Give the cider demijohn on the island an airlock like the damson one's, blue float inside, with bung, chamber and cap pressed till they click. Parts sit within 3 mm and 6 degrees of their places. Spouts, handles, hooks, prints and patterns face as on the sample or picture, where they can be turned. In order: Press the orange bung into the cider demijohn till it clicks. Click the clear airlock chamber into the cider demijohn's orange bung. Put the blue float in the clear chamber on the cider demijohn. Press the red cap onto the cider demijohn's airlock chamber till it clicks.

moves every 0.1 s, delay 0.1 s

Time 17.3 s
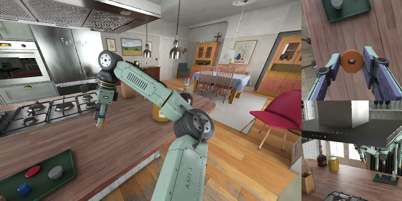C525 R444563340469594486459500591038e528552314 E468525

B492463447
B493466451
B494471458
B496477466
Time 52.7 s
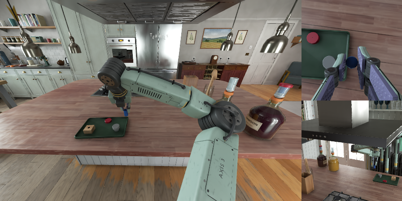C528 R469568361494585552599500510019e553549312 E521528

R552479502500509500500e527498476
R554479502500509500500e525499476
R552479501500508500500e523499476
R552479501500508499500
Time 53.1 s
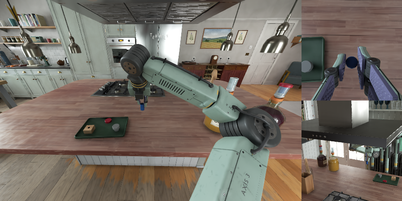C528 R491559362501585553600501498019e565548302 E521528

R552480501500509499500
R553480501500509499500
R554479501500509500500e516491470
R554479501500508500500e515484464
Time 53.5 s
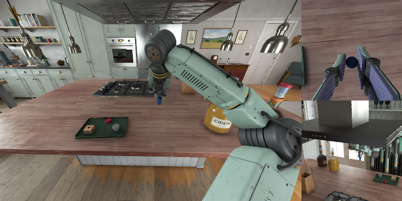C528 R513551362507585552599500486019e573549293 E521528

R553479501500508499500e511486469
R553479501500509499500e508493478
R552480501500509500500e506496483
R553479501500509500500e505495484
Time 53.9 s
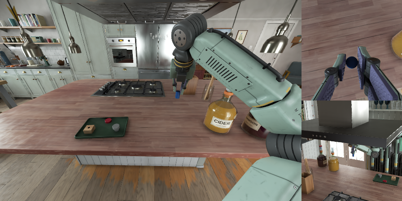C528 R536542362514585551596500474019e578544280 E521528

R553479500500508499500e503494486
R553479501500508499500e501493488
R554479501500509500500e500492490
R553480500500509500500e498490492
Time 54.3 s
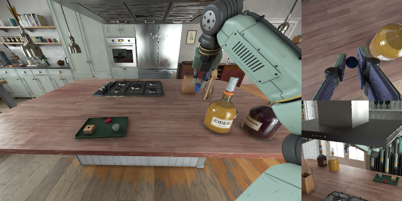C528 R558533363519586548593500463019e579541275 E521528

R552480500500509499500e495488494
R553479500500509499500
R551479500500508499500
R546482500500507499500
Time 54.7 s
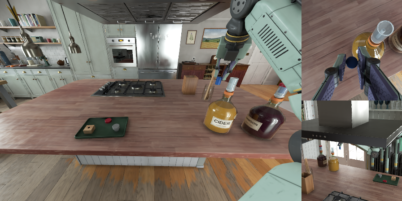C528 R580524362524586545588501452019e577537273 E521528

R540484500500507499500
R528488501501505499500
R517493501501503499500
R507497501
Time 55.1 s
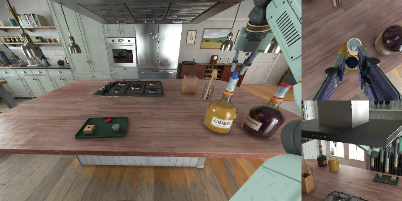C528 R595519362528586543583500445019e573532275 E521528

hold
hold
hold
R502500504
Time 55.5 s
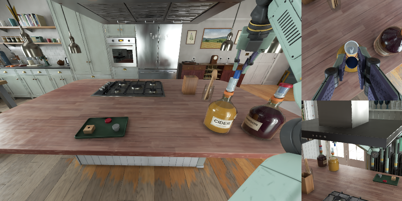C528 R596518362529586543583500444019e573532275 E521528

R505500508
R509500514
R511501517
R509503515
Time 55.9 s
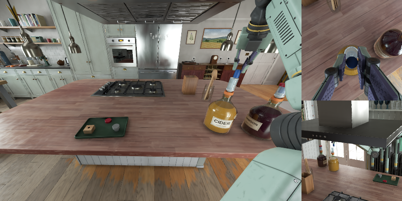C528 R599518366528586543583500444019e571531278 E521528

R505505510
R503505504
R501507501
R500509500
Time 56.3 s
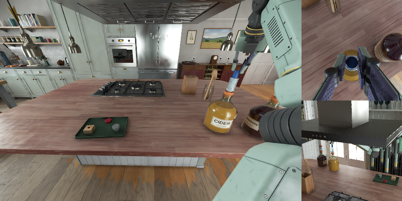C528 R601520370529586543583500444019e569532282 E521528

R500511500
R500510500
R500509500
R500505500
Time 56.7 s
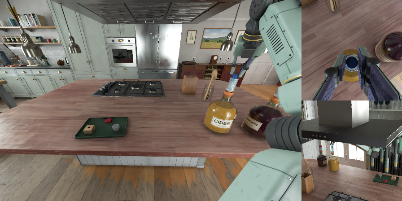C528 R601524370529586543583500444019e572535280 E521528

hold
hold
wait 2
R500500500500500500510
R500500500500500500503
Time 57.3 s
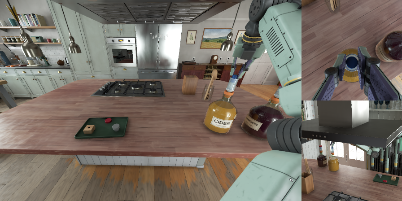C528 R601525370529586543583500444019e573536280 E521528

hold
hold
hold
hold
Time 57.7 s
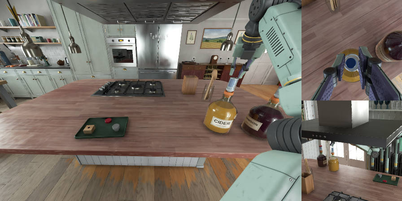C528 R601525370529586543583500444023e573536280 E521528

hold
R497497496
R492495491500499500537
R479497486499497500500
R466502483499495500500
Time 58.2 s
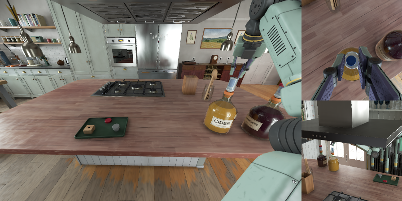C528 R599524368529586543583500445023e574536278 E521528

R456509486499494500500e512508486
R450513490499493501500e510509491
R446517495499493501500e507511498
R447519498499493501500e505511504
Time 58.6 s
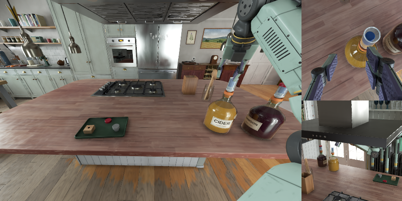C528 R582527363525586545588499452053e578539273 E521528

R446520500499492501500e503510508
R445521501499492501500e501509511
R447521503499492501500e498506512
R448521504499492501500e495497506
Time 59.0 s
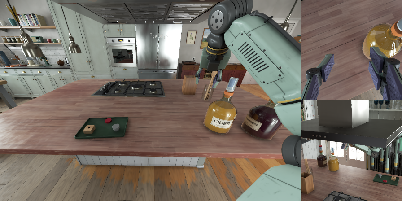C528 R560535362521586547592499461060e580543275 E521528

R448522505499493501500e494494506
R447522504499493501500e493498512
R447522505499492501500e492502519
R448522506499492501500e490503522
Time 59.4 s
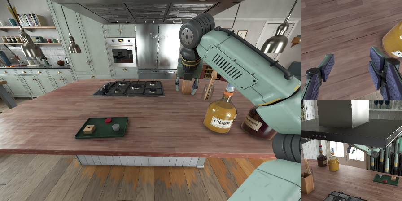C528 R538544364516587547595499470060e578542279 E521528

R448522506499492501500e488503523
R449522506499492501500e487503523
R450522507499493501500e485502524
R449523507499493500500e483507530
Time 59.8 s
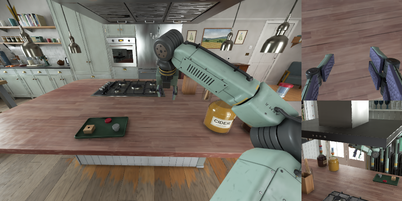C528 R517553366510587547598499481060e573543288 E521528

R448523507500492500500
R449523507500492501500
R449523507500492501500
R449523507499493501500
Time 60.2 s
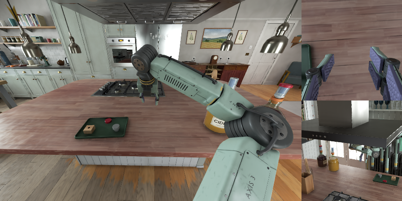C528 R496563369505588548600499492060e565546300 E521528

R449523507499493500500e473503524
R449522507500492500500e472502522
R449522507500492501500e470504522
R450522507499493501500e469507523
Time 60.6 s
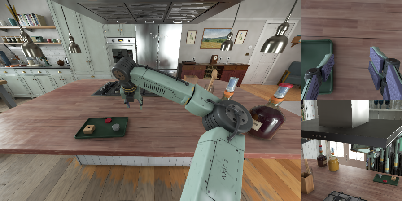C528 R474572372500588547600499502060e553547311 E521528

R450523508499493501500e467508522
R450523508500492500500e466508520
R449523508500492500500e465510519
R451522507500493501500e465510517
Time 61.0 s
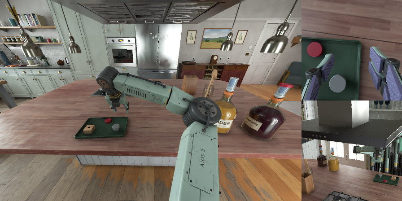C528 R453582375495589545599499513060e539550320 E521528

R455520507500494501500e468510514
R462517506500494501500e472509511
R473512504
R484507503500497501500
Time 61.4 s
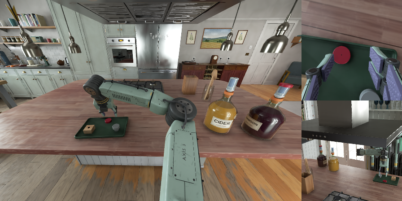C528 R434591378490589544598500522060e525554327 E521528

R493503501
hold
hold
R501499501
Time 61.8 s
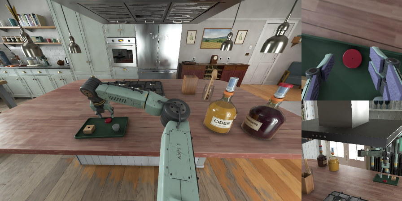C528 R430593379489589544597500524060e522556328 E521528

hold
R500502502
R500505504
R499510505
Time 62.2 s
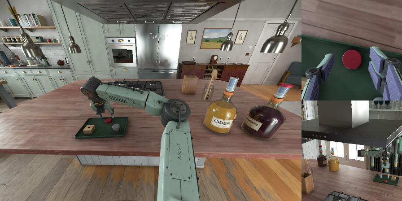C528 R430593379488589544597501524060e522556328 E521528

R499514504
R500516502
R500513501
R500509501
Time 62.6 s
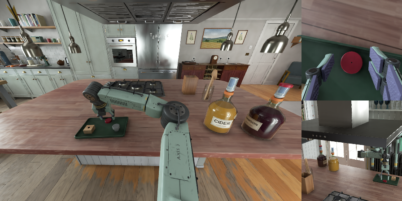C528 R430599381489589544597500524060e522559329 E521528

R500506500501500499476
hold
R500502500500500500500
R500501500
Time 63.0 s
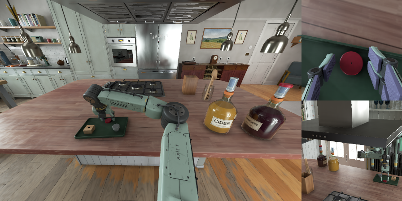C528 R429601381489589544597500524052e522560329 E521528

hold
hold
hold
R500500500500500500493
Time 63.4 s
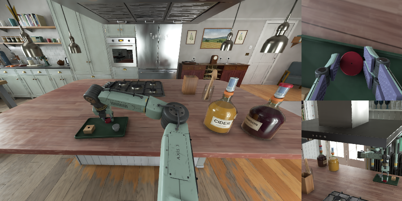C528 R429601381489589544597500524040e522560329 E521528

R500499500500500500504
R500495500
R500488500
R500480500e497487497
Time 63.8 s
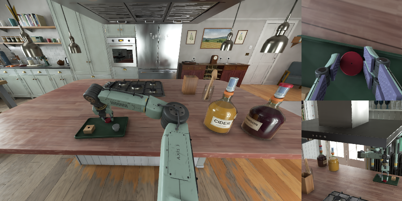C528 R430600381489589544597500524040e522560329 E521528

R500475500
R500477500
R500486500
hold
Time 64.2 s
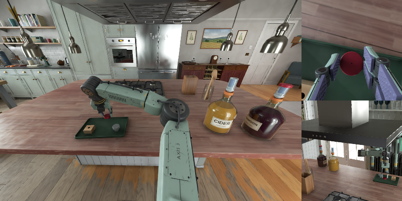C528 R430591381489589544597500524040e521556328 E521528

R499498500
hold
hold
R507497499500501500500
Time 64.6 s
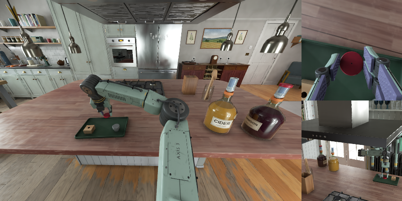C528 R429590381489589544597500524040e521555328 E521528

R515494498500502500500
R528488497500504500500
R539484495500506500500e529490489
R547480494500507500500e535488485
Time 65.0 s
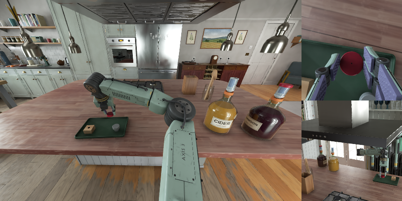C528 R438587380491589545598500520040e526554326 E521528

R550479493500507500500e536489483
R552479493499508500500e536491481
R553478494499508499500e534492480
R552478494500508499500e532493479
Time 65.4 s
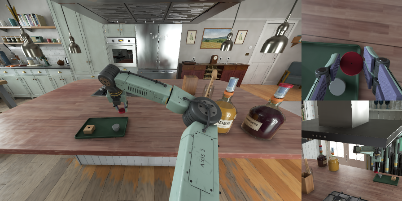C528 R458578377495589546600501510040e541550319 E521528

R553478494500508499500e532494478
R553479493500508500500e530494477
R552479494499508500500e528494476
R553479494499508499500
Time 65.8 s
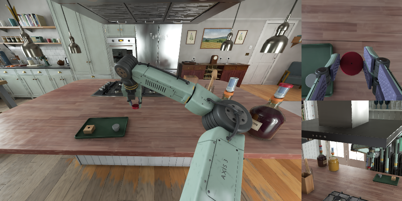C528 R480569374500589546600501499040e554547310 E521528

R552479494500508499500
R552479494500508500500
R552479494500508500500e521496475
R552479494500507499500e518494475
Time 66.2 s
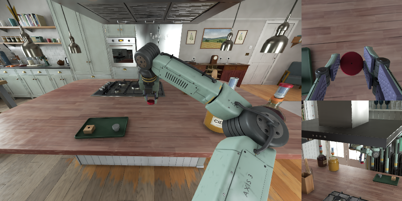C528 R502560372505589546599501487040e565546300 E521528

R551479494500508499500e516495476
R551479494500508500500e514496477
R552480495500508500500e513496478
R553479494500508499500e511496479
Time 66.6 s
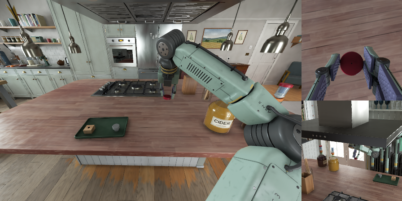C528 R524551369510589545597501477040e572544290 E521528

R553479494500508499500e509495480
R551480494500507500500e507495482
R552480494500508500500e506494483
R553479494500508500500e504493485
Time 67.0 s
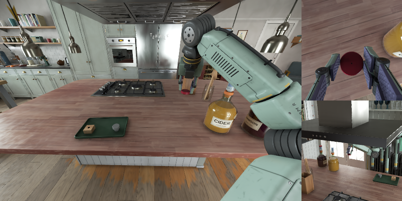C528 R546542366515589543594501466040e577543281 E521528

R553479494500508499500e502492486
R553480494500508499500e500491488
R552480494500508499500e498490491
R553480494500508499500e497490493
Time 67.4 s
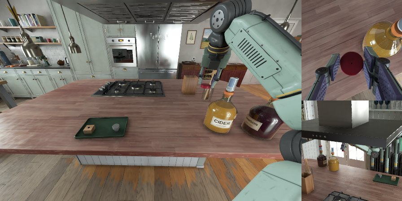C528 R568534364520589541590500456040e578540275 E521528

R551480494500508499500e495488495
R545482495500507500500e493488498
R539484496500506500500
R528490497500504499500
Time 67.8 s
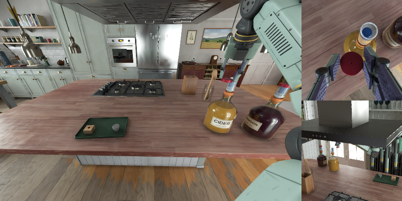C528 R588526361523589538585501447040e576535274 E521528

R517494499
R507497500500501499500
R502499500
hold
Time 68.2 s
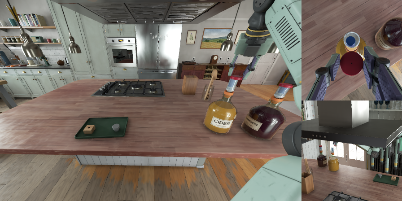C528 R595523361525589537583500444040e574533274 E521528

hold
R502500504
R505500508
R509500514
R511500518
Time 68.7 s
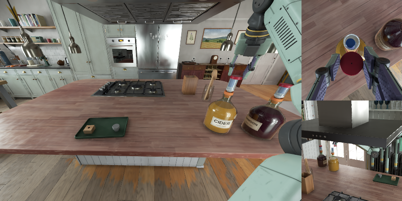C528 R596524362525589537583500444040e573533276 E521528

R512501518
R510502516501501499500
R507504510
R503506504
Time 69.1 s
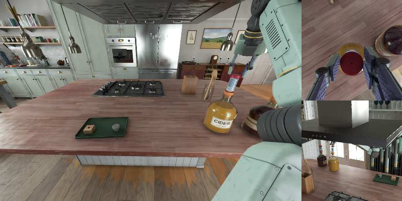C528 R600524369525589537583500444040e568532283 E521528

R501507501
R500507500
R500507500
R500506500
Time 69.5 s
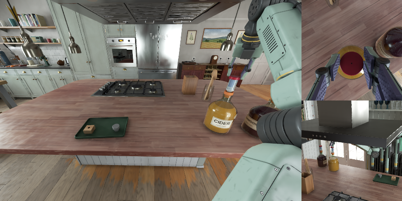C528 R601527370526589538583500444040e570534283 E521528

R500504500
hold
hold
R500502500499500501510
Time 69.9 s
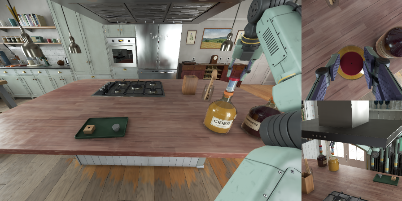C528 R601528370526589538583500444040e571535282 E521528

R500500500499500501508
hold
R500498500
R500495500
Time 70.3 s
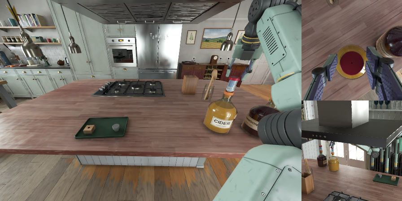C528 R601527370525589537583500444048e570534283 E521528

R500491500
R500490501
R500491502500500499460
R501495503500500500460
